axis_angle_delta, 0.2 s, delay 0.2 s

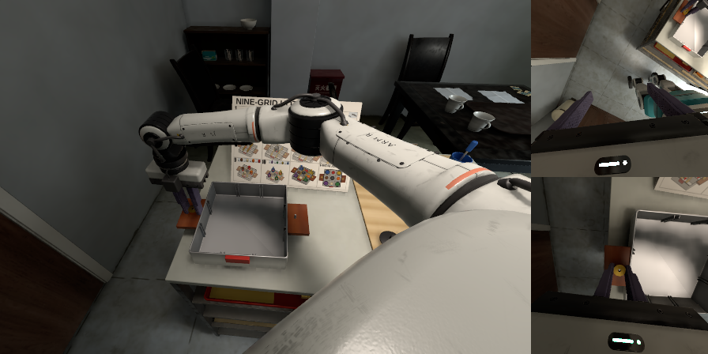R 559 -85 80, -1 -1 -100, -67 -74 1, 25. L 301 322 497, 0 0 -100, 0 -100 0, 128. Base. Head -34 45. Camera 137 -46 573, 59 -40 -70, -57 -82 0

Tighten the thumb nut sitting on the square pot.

right position: 0.1 -0.1 0.0; rotation: 0.00 -0.01 -1.00 30.6; gripper: 1.3
left position: 0.0 0.0 0.0
base: 0.0 0.0 0.0
head: 0.1 0.0
